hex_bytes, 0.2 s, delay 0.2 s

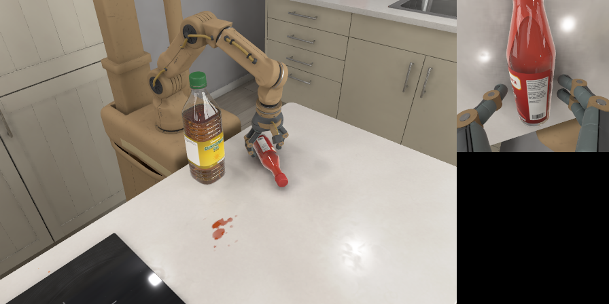R 68 584 782, -4 99 14, -97 0 -25, 58, tips 0 -37 122, 10 35 123, -10 35 123. Camera 1516, -3 60 80, 100 5 0

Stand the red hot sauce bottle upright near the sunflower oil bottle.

82E8018008047687FA740800800800800800800800800800
